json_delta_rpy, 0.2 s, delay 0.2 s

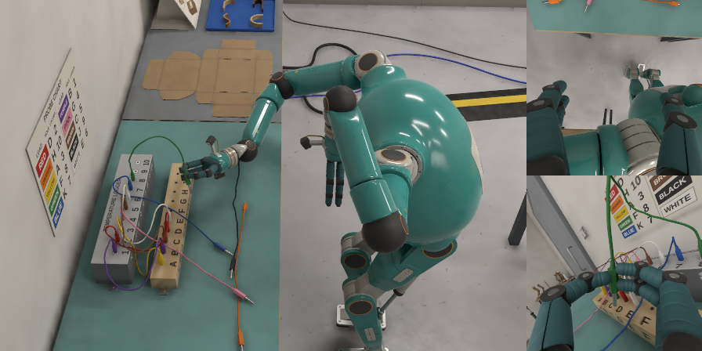R 623 108 168, 70 70 16, 69 -58 -43, 5, tips 0 -12 130, 12 10 131, -12 10 130. L 224 291 350, 0 -1 -100, 0 -100 1, 126, tips 0 75 145, 12 -74 147, -12 -74 147. Base. Camera 347 1452 1449, 3 -73 -69, -100 -4 0

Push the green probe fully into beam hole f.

{"right": {"position": {"x": 19.4, "y": 12.0, "z": -15.1}, "rotation": {"roll": -8.6, "pitch": -3.7, "yaw": -3.3}, "grip": 0.00, "thumb": {"thumb_x": 0.0, "thumb_y": 1.0, "thumb_z": 0.0}, "index": {"index_x": 0.0, "index_y": -0.9, "index_z": -1.0}, "middle": {"middle_x": 0.0, "middle_y": -0.9, "middle_z": 0.0}}}
